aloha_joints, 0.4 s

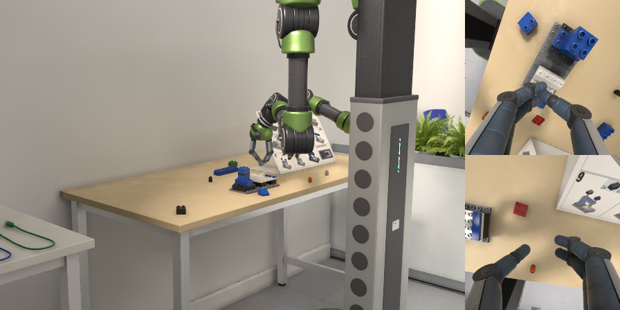R joints 4 -13 122 42 -110 81, 386 -170 882, 16 2 -99, 28 -96 3, 38, tips 0 -28 145, 12 27 146, -12 27 147. L joints -42 -10 119 -36 -91 -120, 377 43 883, 0 -1 -100, 91 42 0, 0, tips 0 1 142, 12 -2 146, -12 -4 145. Torso joints 661. Base. Camera -1076 1775 1310, 67 -72 -17, -73 -68 0
[-0.726, -0.170, 2.085, -0.627, -1.580, -2.098, 0.00, 0.000, 0.001, 0.142, 0.012, -0.002, 0.146, -0.012, -0.004, 0.145, 0.071, -0.222, 2.126, 0.729, -1.928, 1.417, 0.30, 0.000, -0.028, 0.145, 0.012, 0.027, 0.146, -0.012, 0.027, 0.147, 0.661, 0.000, 0.000, 0.000]

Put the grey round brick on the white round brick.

[-0.604, -0.582, 2.385, -0.566, -1.379, -2.202, 0.00, 0.000, 0.004, 0.144, 0.012, -0.004, 0.147, -0.012, -0.007, 0.147, 0.056, -0.297, 2.180, 0.465, -1.930, 0.719, 0.30, 0.000, -0.028, 0.145, 0.012, 0.028, 0.146, -0.012, 0.027, 0.147, 0.661, 0.000, 0.000, 0.000]
